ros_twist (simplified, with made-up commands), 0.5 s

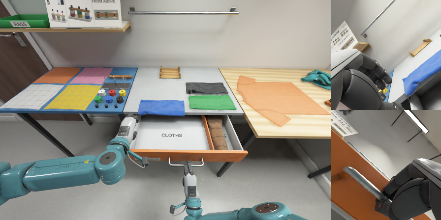R 431 -98 678, 96 -1 -28, 28 0 96, 0, tips 15 41 123, 20 49 124, 6 47 122. L 518 130 850, 61 0 -79, -79 0 -61, 36, tips 15 -22 124, 21 -72 125, 4 -72 125. Base. Head 0 45. Camera 180 0 1292, 71 0 -71, 0 -100 0

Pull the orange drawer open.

right_twist: {linear: {x: 0.000, y: 0.000, z: 0.000}, angular: {x: 0.00, y: 0.00, z: 0.00}}
right_gripper: {position: 0.000}
right_thumb: {thumb_x: 0.000, thumb_y: 0.000, thumb_z: 0.000}
right_index: {index_x: 0.000, index_y: 0.000, index_z: 0.000}
right_middle: {middle_x: 0.000, middle_y: 0.000, middle_z: 0.000}
left_twist: {linear: {x: 0.000, y: 0.000, z: 0.000}, angular: {x: 0.00, y: 0.00, z: 0.00}}
left_gripper: {position: 0.036}
left_thumb: {thumb_x: 0.000, thumb_y: 0.000, thumb_z: 0.000}
left_index: {index_x: 0.000, index_y: 0.000, index_z: 0.000}
left_middle: {middle_x: 0.000, middle_y: 0.000, middle_z: 0.000}
cmd_vel: {linear: {x: -0.070, y: 0.000}, angular: {z: 0.000}}
head: {pan: 0.00, tilt: 0.00}
